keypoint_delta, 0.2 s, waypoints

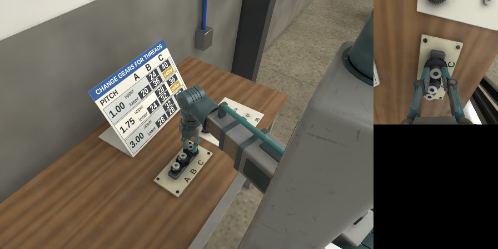R 18 755 595, 0 100 0, 93 0 -37, 25. Camera 833, 0 73 68, 100 -1 0

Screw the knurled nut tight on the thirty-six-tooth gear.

R500500500517500507483500493
